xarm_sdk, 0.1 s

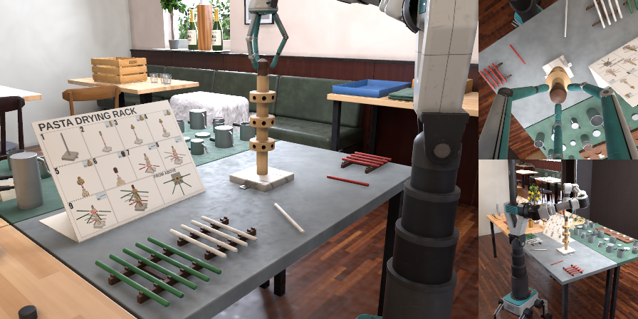R 468 -238 369, 0 0 -100, 100 9 0, 45, tips 0 -29 199, 25 14 200, -25 14 199. Base. Camera 172 1029 470, 27 -92 -29, -96 -28 -1
arm.set_servo_cartesian([468.2, -238.5, 369.0, -180.0, -0.1, 95.0])
arm.set_gripper_position(217)
arm.move_thumb(0.0, -28.9, 199.2)
arm.move_index(24.9, 14.4, 199.8)
arm.move_middle(-24.7, 14.2, 199.4)
base.move(0.0, 0.0, 0.0)

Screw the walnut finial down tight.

arm.set_servo_cartesian([468.4, -238.2, 369.1, -180.0, 0.1, 119.0])
arm.set_gripper_position(174)
arm.move_thumb(0.0, -24.9, 199.2)
arm.move_index(19.9, 11.4, 199.8)
arm.move_middle(-20.7, 12.2, 199.4)
base.move(0.1, -0.1, 0.0)
